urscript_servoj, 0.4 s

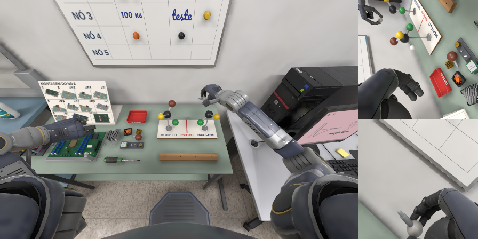R joints 51 57 -79 98 31 -48 33, 609 -144 1048, 37 15 -92, 89 23 39, 21, tips 15 29 124, 24 65 125, 6 65 125, -10 42 56, -22 41 51. L joints 92 32 -39 114 72 -101 -103, 385 419 1072, 64 31 -71, -31 94 13, 47, tips 15 -16 124, 23 -78 125, 7 -78 125, -10 -41 66, -22 -39 60. Torso joints 658. Base. Head 0 53. Camera 107 0 1512, 61 0 -80, 0 -100 0
servoj([0.8826, 0.9932, -1.3733, 1.7069, 0.5486, -0.8444, 0.5739]) # right
rq_move(199) # right
set_thumb([0.015, 0.029, 0.124]) # right
set_index([0.024, 0.065, 0.125]) # right
set_middle([0.006, 0.065, 0.125]) # right
set_ring([-0.010, 0.042, 0.056]) # right
set_little([-0.022, 0.041, 0.051]) # right
servoj([1.6104, 0.5627, -0.6866, 1.9858, 1.2517, -1.7704, -1.8063]) # left
rq_move(129) # left
set_thumb([0.015, -0.016, 0.124]) # left
set_index([0.023, -0.078, 0.125]) # left
set_middle([0.007, -0.078, 0.125]) # left
set_ring([-0.010, -0.041, 0.066]) # left
set_little([-0.022, -0.039, 0.060]) # left
set_torso([0.658])
set_base([0.000, 0.000, 0.0000])
set_head([-0.0010, 0.9185])

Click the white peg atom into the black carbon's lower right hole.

servoj([1.1665, 0.8684, -1.5150, 1.5817, 0.7049, -0.4455, 0.3963]) # right
rq_move(239) # right
set_thumb([0.016, 0.042, 0.120]) # right
set_index([0.023, 0.057, 0.123]) # right
set_middle([0.005, 0.059, 0.123]) # right
set_ring([-0.011, 0.042, 0.056]) # right
set_little([-0.021, 0.041, 0.052]) # right
servoj([1.6101, 0.5611, -0.6875, 1.9854, 1.2495, -1.7694, -1.8077]) # left
rq_move(131) # left
set_middle([0.007, -0.077, 0.125]) # left
set_little([-0.021, -0.039, 0.060]) # left
set_base([0.000, 0.000, 0.0001])
